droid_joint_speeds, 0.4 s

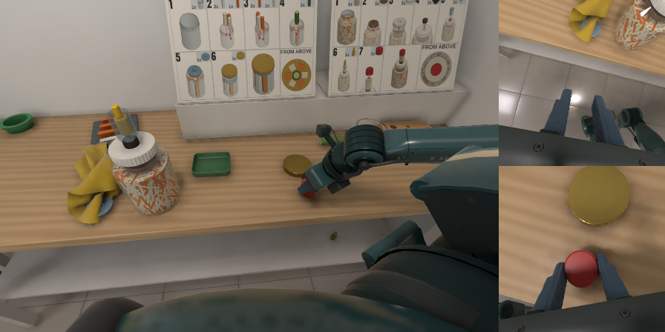R joints 88 98 -111 137 -125 57 48, 336 -363 33, 40 0 -92, 1 -100 0, 40. L joints 70 62 -44 139 -95 99 47, 368 205 224, 40 -16 -90, -40 -92 -1, 28. Torso joints 393. Camera 99 -42 474, 61 -36 -71, -51 -86 0

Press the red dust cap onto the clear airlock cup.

[0.22, -0.34, 0.40, 0.09, 0.49, 0.44, -0.02, 0.72, 0.00, 0.00, 0.00, 0.00, 0.00, 0.00, 0.00, 0.75, 0.000]
